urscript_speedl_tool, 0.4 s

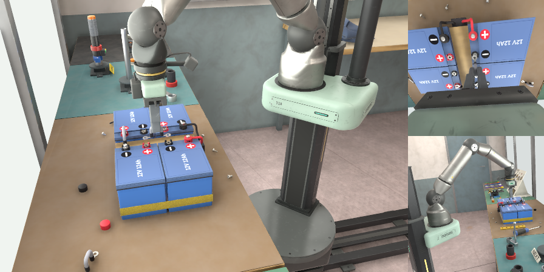R -115 388 725, 0 100 0, 23 0 -97, 6. Camera 1312, 0 50 87, 100 1 0

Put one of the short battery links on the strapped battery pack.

speedl(in_tool([0.000, 0.001, 0.007, 0.00, 0.00, 0.00]), a=5)
rq_move(255)
